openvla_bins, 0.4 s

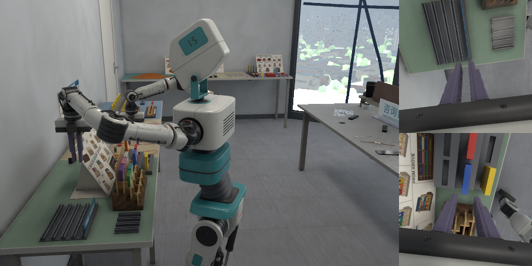R -364 50 2016, 1 95 30, 100 -3 7, 33. L -485 102 1449, 0 95 32, 100 -2 8, 14. Base. Camera 864, 0 -95 -31

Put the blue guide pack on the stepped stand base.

126 143 155 128 127 129 66 128 128 128 128 128 128 27 128 128 128
